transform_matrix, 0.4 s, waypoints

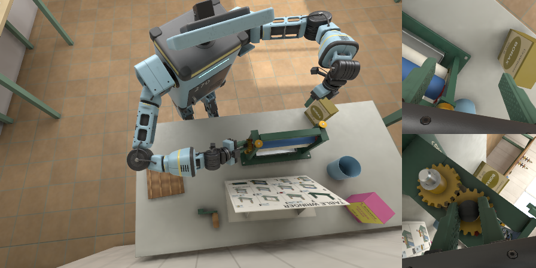R 443 -62 1038, 10 90 -43, -66 39 65, 24. L 496 295 1166, 0 1 -100, 15 99 1, 80. Base. Camera 577 -403 1962, -31 21 -93, 60 80 -2
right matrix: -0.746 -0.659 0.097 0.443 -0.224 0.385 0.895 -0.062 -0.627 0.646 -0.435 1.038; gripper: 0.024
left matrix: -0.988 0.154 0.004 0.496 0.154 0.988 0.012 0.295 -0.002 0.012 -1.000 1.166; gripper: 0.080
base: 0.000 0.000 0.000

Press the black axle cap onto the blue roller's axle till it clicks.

right matrix: -0.746 -0.659 0.099 0.441 -0.222 0.386 0.895 -0.065 -0.628 0.646 -0.434 1.038; gripper: 0.000
left matrix: -0.988 0.154 0.002 0.498 0.154 0.988 0.009 0.298 -0.001 0.009 -1.000 1.165
base: 0.000 0.001 0.001
